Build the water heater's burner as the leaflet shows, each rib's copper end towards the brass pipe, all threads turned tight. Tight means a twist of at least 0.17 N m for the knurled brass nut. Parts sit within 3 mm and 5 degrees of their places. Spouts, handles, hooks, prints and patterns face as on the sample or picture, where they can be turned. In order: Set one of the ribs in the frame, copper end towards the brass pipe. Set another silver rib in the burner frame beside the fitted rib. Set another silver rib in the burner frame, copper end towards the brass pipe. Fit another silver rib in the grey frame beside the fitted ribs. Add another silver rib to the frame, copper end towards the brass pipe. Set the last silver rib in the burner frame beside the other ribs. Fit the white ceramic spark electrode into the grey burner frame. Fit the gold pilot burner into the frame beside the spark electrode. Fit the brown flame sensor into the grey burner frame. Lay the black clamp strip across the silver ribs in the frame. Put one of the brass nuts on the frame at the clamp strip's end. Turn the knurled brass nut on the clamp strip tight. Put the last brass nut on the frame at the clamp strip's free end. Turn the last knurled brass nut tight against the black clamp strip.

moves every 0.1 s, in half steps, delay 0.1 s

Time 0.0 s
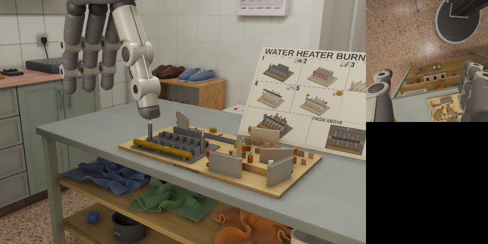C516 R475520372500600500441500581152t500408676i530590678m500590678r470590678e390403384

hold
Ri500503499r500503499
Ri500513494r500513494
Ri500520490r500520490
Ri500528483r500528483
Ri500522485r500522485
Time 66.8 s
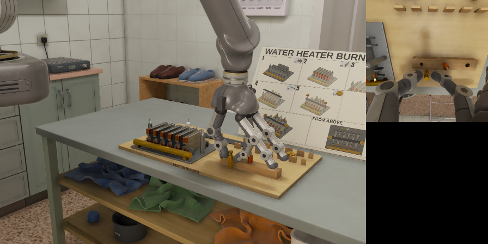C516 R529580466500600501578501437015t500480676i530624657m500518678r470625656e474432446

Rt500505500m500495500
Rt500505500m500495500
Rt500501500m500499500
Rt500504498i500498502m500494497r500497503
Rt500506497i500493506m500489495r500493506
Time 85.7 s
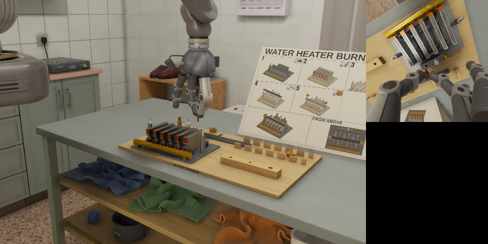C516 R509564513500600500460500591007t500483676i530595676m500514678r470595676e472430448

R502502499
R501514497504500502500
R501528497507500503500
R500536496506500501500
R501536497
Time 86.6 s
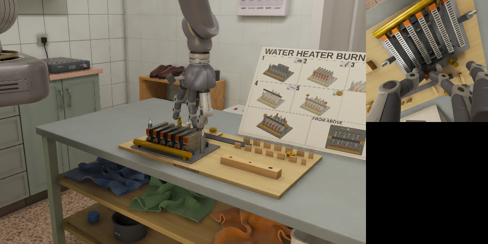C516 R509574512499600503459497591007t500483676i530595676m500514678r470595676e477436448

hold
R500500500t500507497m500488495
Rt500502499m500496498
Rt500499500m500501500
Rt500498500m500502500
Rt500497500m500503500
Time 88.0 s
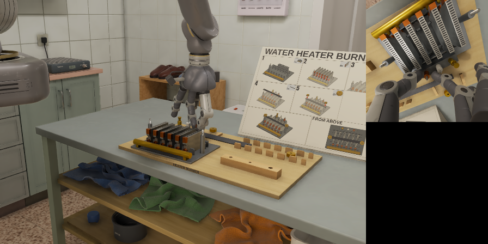C516 R509574513499600503459497591019t500478676i530610668m500520678r470610668e477436448

R500490500
R500480500i500503498r500504497
R499466498i500508494r500509494
R502456499500504500500i500511492r500511492
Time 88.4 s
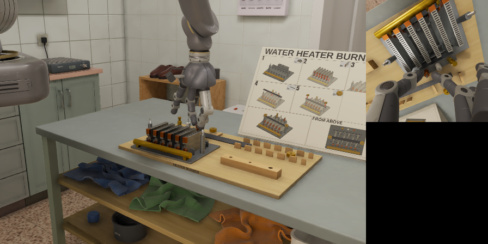C516 R509569512499600503460497591019t500478676i530615665m500520678r470616664e475433447

R511456502497526499500i500510492r500510493
R519464504494546499500r500506495
R523478507496542500500i500503497r500503497
R522488505496528500500i500504496r500502498
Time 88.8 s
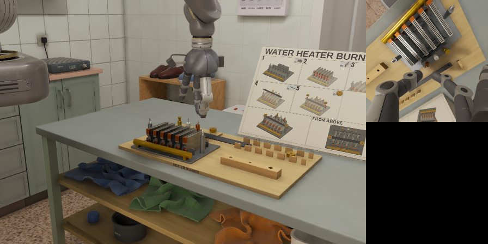C516 R513562513500600500487500599019t500478676i530621661m500520678r470621660e471429449

R514496500498514501500r500504496
hold
Ri500503497
hold
Rt500499500i500505496m500501500
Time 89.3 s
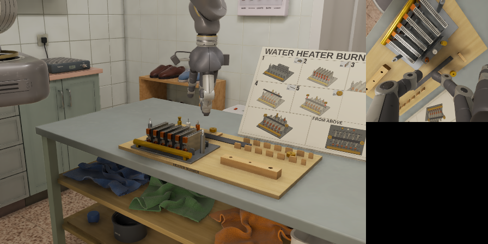C516 R514562513500600500490500600019t500478676i530620661m500520678r470622660e472430450

Rt500489504i500501499m500510503r500499500
Rt500467508i500489508m500529506r500491507
Rt500444504i500475516m500551504r500479514
Rt500444498i500472516m500552498r500475514
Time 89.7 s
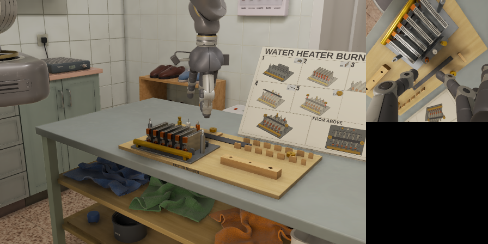C516 R514562513500600500490500600073t500451683i530611668m500548685r470609670e472430450

Rt500456492i500479510m500538494r500482508
Rt500476493m500524494r500493502
Rt500488496i500496502
Rr500501498
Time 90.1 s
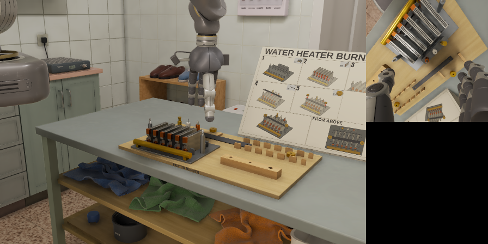C516 R514562513500600500490500600152t500410677i530591677m500589679r470590679e472430450

Rt500502499i500494500m500497499r500496499
Rt500511500i500487501m500489500r500488500
R500500500500502500500i500488500m500489500r500488500
R503500501500504500500t500510499i500489500m500489500r500489500
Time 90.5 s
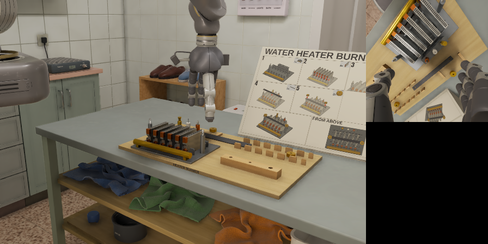C516 R514562513500600500491500600137t500418677i530578679m500579679r470578678e472430450

R503500501500504500500t500508499i500490499m500489499r500489499
R503500501500506500500t500507500i500489500m500489500r500489500
R506500501500508500500t500506500i500489500m500489500r500489500
R507500500500510500500t500507500i500488500m500488500r500488500
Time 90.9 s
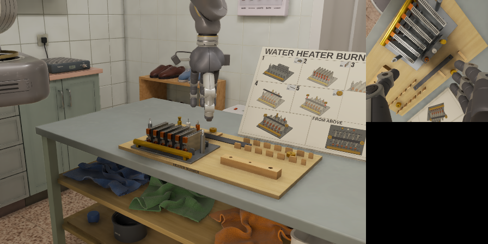C516 R515562513500600500496500600118t500425677i530566678m500567678r470567678e472430450

R508500502500510500500t500508499i500489500m500489500r500488500
R508498502500510500500t500509499i500489500m500489500r500488500
R508498502500512500500t500509499i500488500m500488500r500488500e504506500
R510500501500514500500t500509500i500488500m500488500r500488500
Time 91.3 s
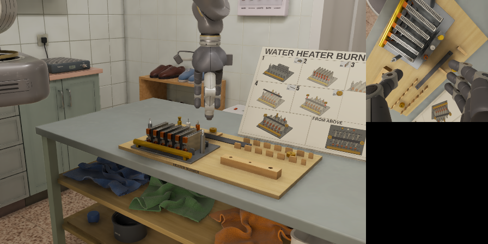C516 R517561514500600500504500600095t500435676i530553678m500553678r470552678e472431451

R510500501500514500500t500510500i500488500m500488500r500488500
R510500501500514500500t500511500i500488500m500488500r500488500
R511500502500514500500t500511500i500488500m500488500r500488500
R511502502500514500500t500511500i500488500m500488500r500488500
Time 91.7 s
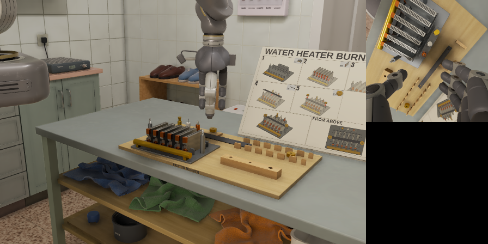C516 R520562514500600500517500599066t500447676i530536678m500537678r470536678e473432452

R513502501500516500500t500512500i500489500m500489500r500494500
R513502501500516500500t500512500i500494500m500495500r500495500
R511502502500516500500t500512500i500496500m500496500r500496500
R511504502499516498500t500512500
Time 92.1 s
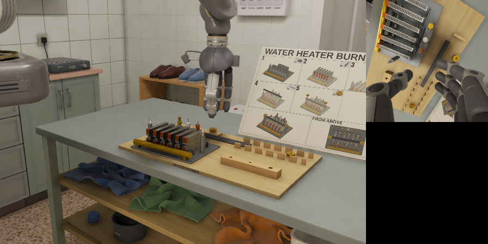C516 R522562515499600500528500596047t500459676i530528678m500529678r470530678e474433453

R511506502499516498500t500508500i500499500m500499500r500499500
R510508501500516500500t500502499i500498499m500497499r500497499
R512510500500516500500t500503500i500500499m500499500r500499500
R513510501500514500500i500499500m500499500
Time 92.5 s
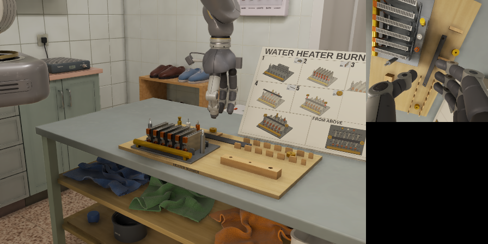C516 R525564515500600499540501592038t500465676i530527678m500527678r470527678e474435455

R511510502500514500500t500506499i500498500m500498500r500498500
R510512501502514499500t500503500i500501500m500501500r500501500
R511512502502514499500t500502500i500499500m500499500r500499500
R510512501500514500500i500502500m500501500r500501500
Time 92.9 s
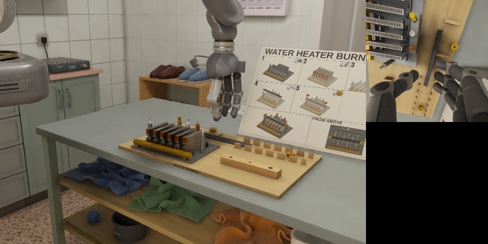C516 R527566515500600500550500587034t500469675i530526678m500527678r470527678e476437456

R508512502500512500500
R507512500500510500500t500501500
R507512500500510500500
R506514501500508500500
